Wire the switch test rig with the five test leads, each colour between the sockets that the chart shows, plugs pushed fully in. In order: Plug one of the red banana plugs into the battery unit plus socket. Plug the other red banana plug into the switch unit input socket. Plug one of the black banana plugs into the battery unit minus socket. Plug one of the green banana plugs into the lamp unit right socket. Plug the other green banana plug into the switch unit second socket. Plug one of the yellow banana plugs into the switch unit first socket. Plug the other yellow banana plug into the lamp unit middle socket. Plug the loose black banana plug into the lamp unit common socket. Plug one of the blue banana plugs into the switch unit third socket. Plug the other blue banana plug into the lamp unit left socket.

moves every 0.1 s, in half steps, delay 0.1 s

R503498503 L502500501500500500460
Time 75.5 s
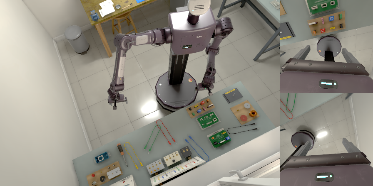C567 R430860382500600500401500488110e456743440 L597882411500600500401500488110e621854495

L496498486492500504460
L488496464480500509460
L481492451473500511500
L479490447470500512500
L493494458477506507460
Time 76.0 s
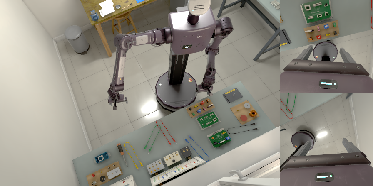C567 R431860382500600500401500488110e456743440 L594881403494599485401492489087e621854494

L515504476488516498460
L527512486494530488460
L533512488495544478500
L534512487495552462500
L531510487493552445500
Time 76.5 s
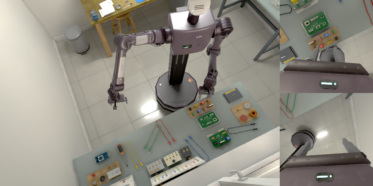C567 R431860382500600500401500488110e456743440 L598883396499597477401502516040e623854493

L531508487486548435500
L530510488479544431500e636444389
L529508490473540442500e606434392
R499498504 L524506489474538459500e579430407
L518506491478540470500e559422409
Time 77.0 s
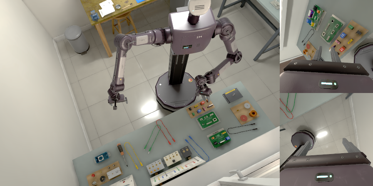C567 R431860382500600500401500488110e456743440 L606886392537579452434559547030e657843469

L515504494485540477500e544420414
L515504494497538487500e536424434
L511504493505536494500e530422442
L509504495508536494500e524406432
L513506493515540494500e521384432
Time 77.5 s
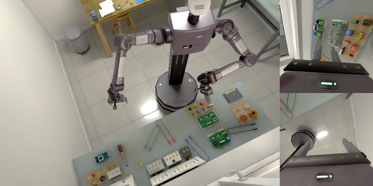C567 R430860382500600500401500488110e456743440 L610887389528570434465571560030e670821447

L520508491532552492500e528374456
L523510491549560491500e530398483
L522512489560558487500e505434481
L524510489563552479500
L526508487561548467500
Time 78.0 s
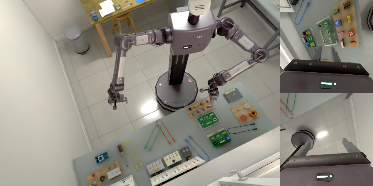C567 R431860382500600500401500488110e456743440 L616890386508590458509542590030e676793437

L526510487550546461500
L525510485533546465500
L530512486520540475500
L534512487509526486500
L529510490502512494500
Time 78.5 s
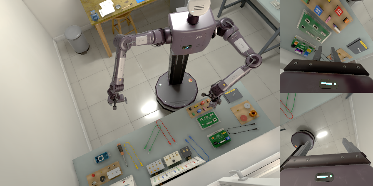C567 R430860382500600500401500488110e456743440 L623894381525595484552501585030e662789425

L515506494
hold
L500498500500500500500
hold
L500498503
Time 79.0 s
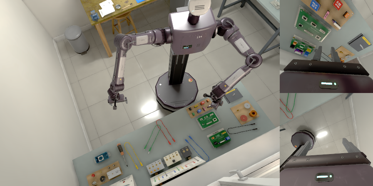C567 R430860382500600500401500488110e456743440 L626895380526595483555500584030e662790425

hold
hold
L503500505
L503498505
hold
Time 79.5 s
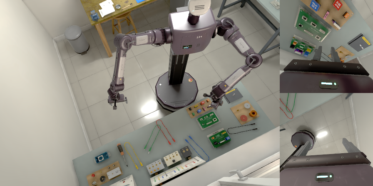C567 R430860382500600500401500488110e456743440 L626895380526595483555500584030e662790425

hold
hold
B503498496
B509493485
B518487470
B527481457
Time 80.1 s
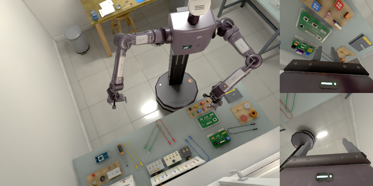C567 R428859383500600500401500490110e454743440 L623894378525595482556500583030e659790422

B534475446
B539471438
B541469433
B541468432
L504496508 B539469435
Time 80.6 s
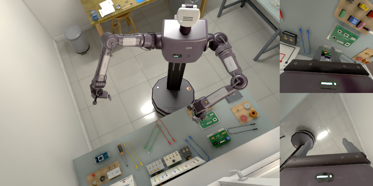C567 R393860394500600501401500511110e432743445 L583895348521595478572500569030e628790384

B535473442
B530478451
B523483462
B515489475
hold
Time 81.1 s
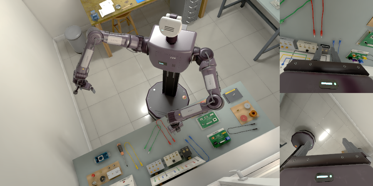C567 R363861413501600500405501531110e411742456 L539895329517595474585500553030e592790355

hold
hold
hold
hold
hold
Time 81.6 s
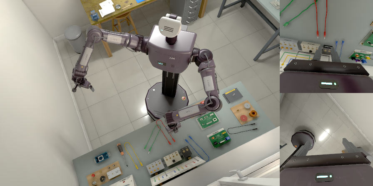C567 R362859415500600500405500533110e410743457 L537894329516595473586500552030e589790353

hold
hold
hold
R506496502 L506500502
R503506503e499514492 L502508501e493510499
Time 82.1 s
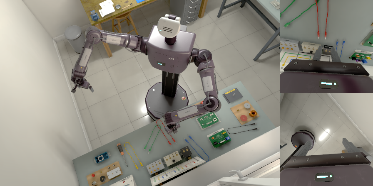C567 R361860415500600500405500533110e409743457 L536895328516595474586500551030e588790353

R502522501e498528493 L500522500e493526499
R502538501e498542493 L500538500e494540501
R502548501e496550492 L502548501e494548501
R503548503e496552492 L503550503e494548501
R504542501e498548493 L503544503e496544499
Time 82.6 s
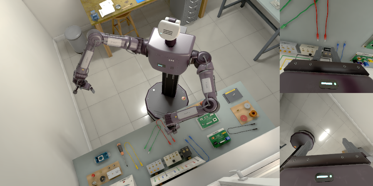C567 R361868415500600500405500533110e409751456 L536903328516595474586500552030e588797353

R504538501e499546494 L503540503e496544499
R503540503e498548493 L502542501e497546500
R503538503e498546493 L502540501e496544499
R502532501e499542494 L502534501e497538500
R502520501e504532495 L502520501e498530499
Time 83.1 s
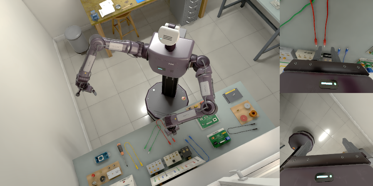C567 R361881415500600500405500533110e409763456 L536915328516595474586500552030e587809353

hold
hold
hold
L503502503
hold
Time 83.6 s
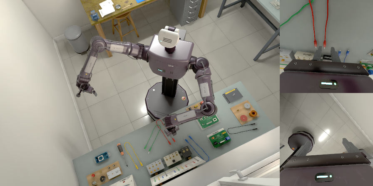C567 R361883415500600500405500533110e409766456 L536918328516595474586500552030e588813353

L503504497497500497496
L504512488488500493500
L508524481477498487500
L510532478465496477500
L508536478462498477500
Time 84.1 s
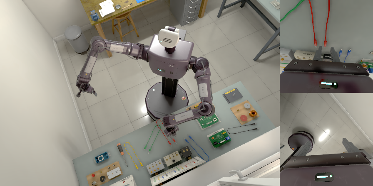C567 R361883415500600500405500533110e409766456 L537921326521591466585500552026e583815353

L504538485473500486500
L505534491485498493500
L505528497
L504520501498500499474
L503510500
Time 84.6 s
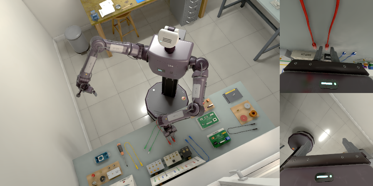C567 R361883415500600500405500533110e409766456 L538930322533579448584500554026e570825356

hold
L502500501
hold
hold
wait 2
L503484503
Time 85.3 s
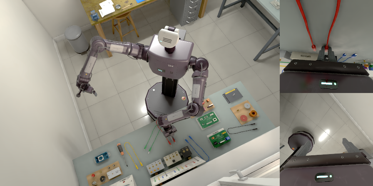C567 R361883415500600500405500533110e409766456 L538932322533579448585500553011e569826356

L502468501499500502500
L501452498494490508500
L504446498488478518500
L507448501481466533500e539474490
L508454499475454547500
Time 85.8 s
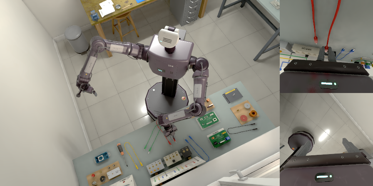C567 R361883415500600500405500533110e409766456 L538923322532579447580508560011e573821354

L510460498474450554500
L510464498473450558500
L510464498472448560500
L513466497472446560500
L514468496472446560500
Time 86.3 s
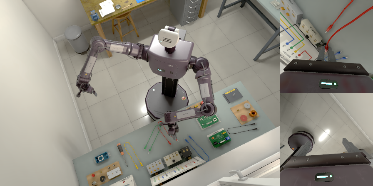C567 R361883415500600500405500533110e409766456 L540912321518578439530555578011e591818354

L512470494473446558500e545510511
L515472491473446558500e534512515
L519476490475444557500e534520515
L523478488475444557500e532524518
L524480483476444555500
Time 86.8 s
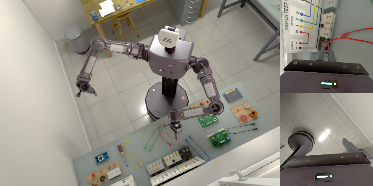C567 R361883415500600500405500533110e409766456 L543904318512569428456568558011e604822358

L522482482477442556500
L522484479477440556500e526552529
L523488475479440555500e523554535
L522492469478440552500e516552534
L522494464478440549500
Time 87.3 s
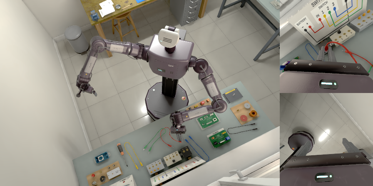C567 R361883415500600500405500533110e409766456 L549900312520561423407537505011e611834366

L522502461481444546500
L523522456486458533500
L521542455492472519500
L515548469
L509548486
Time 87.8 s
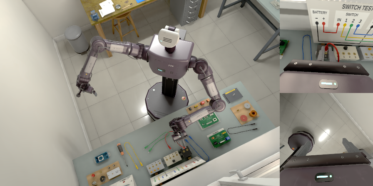C567 R361883415500600500405500533110e409766456 L555905301534559427409501459011e610840368

L505538497
L503528500500500500500
L502514501
hold
hold
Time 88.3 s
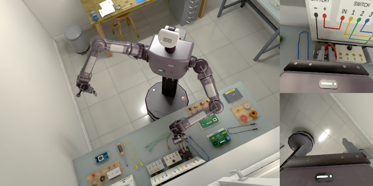C567 R361883415500600500405500533110e409766456 L556914298535559427409501458011e607837366

hold
hold
L503500503
L504502501503500503500
L504506498505500504500e506506505
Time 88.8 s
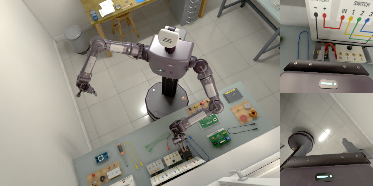C567 R361883415500600500405500533110e409766456 L556914298534559427409501458011e607837366

L504508498e505508507
L504508501e500506503
L502508501
L502508501
L502510501
